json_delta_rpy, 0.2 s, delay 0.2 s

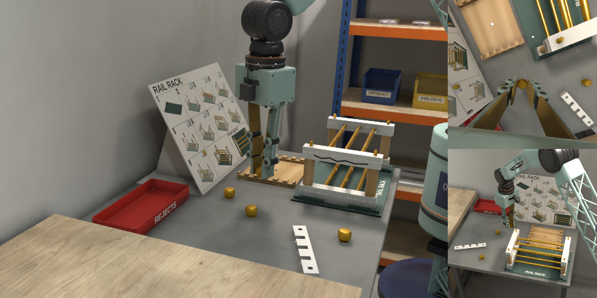R 818 -244 895, -3 1 -100, 15 99 0, 26. Base. Camera 1700 452 1316, -69 -65 -32, -69 72 3

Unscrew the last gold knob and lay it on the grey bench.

{"arm": {"position": {"x": 0.8, "y": 0.0, "z": -17.5}, "rotation": {"roll": 0.1, "pitch": 0.1, "yaw": -0.8}, "grip": 0.08}}
